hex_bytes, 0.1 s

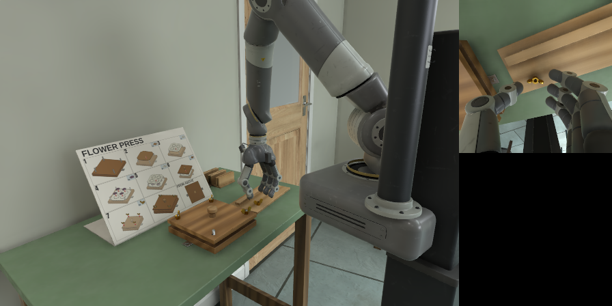R 88 417 987, 0 100 0, 86 0 51, 45, tips 0 -36 176, 30 33 178, 0 33 178, -30 33 178. Base. Camera 1279, -1 27 96, 100 3 0

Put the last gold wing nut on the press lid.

80D7FB855800800800B43800800800800800800800800800800800800800800800
